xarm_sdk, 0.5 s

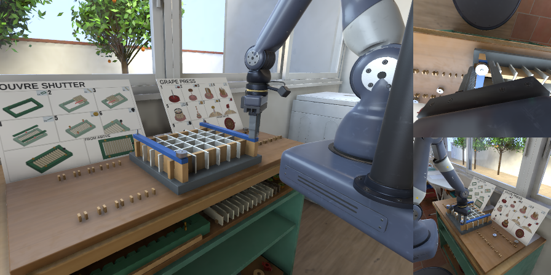R 345 108 120, 0 0 -100, -65 76 0, 34. Base. Camera -229 542 317, 87 -40 -29, -42 -91 2
arm.set_servo_cartesian([344.6, 108.3, 119.7, -180.0, 0.0, -139.5])
arm.set_gripper_position(264)
base.move(0.0, 0.0, 0.0)

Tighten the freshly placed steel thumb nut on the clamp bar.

arm.set_servo_cartesian([344.2, 108.0, 119.5, -180.0, -0.1, -77.9])
